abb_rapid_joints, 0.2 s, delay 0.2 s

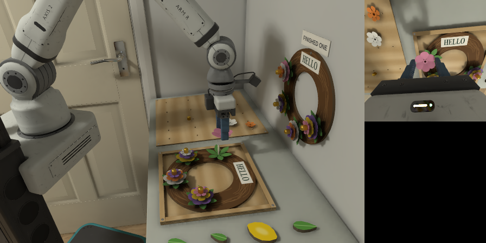R joints 77 37 104 0 38 -12, 182 -518 81, 0 -1 -100, -91 -42 0, 52. Torso joints 526. Base. Camera -473 -663 499, 81 33 -50, 33 -94 -8
MoveAbsJ [76.8,36.7,104.5,-0.1,38.5,-11.5], vmax, fine, tool0;
g_MoveTo 51.5;
Set_torso [525.7];
Set_base [0.0,0.0,0.0];

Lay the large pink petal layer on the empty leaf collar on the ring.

MoveAbsJ [79.2,36.7,106.4,0.0,36.5,-13.9], vmax, fine, tool0;
g_MoveTo 50.6;
Set_base [0.2,0.0,0.0];
